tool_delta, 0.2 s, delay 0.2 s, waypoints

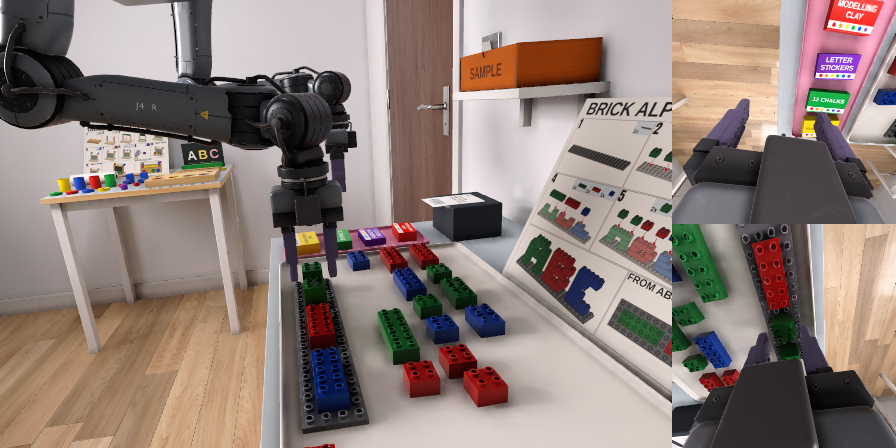R -51 230 566, 0 100 0, -99 0 -11, 44. L -6 182 961, 0 100 0, 0 0 -100, 94. Base. Camera 1062, -2 28 96, 100 7 0

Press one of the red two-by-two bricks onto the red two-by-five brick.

R579444458500500499500 L500500500 B500500500
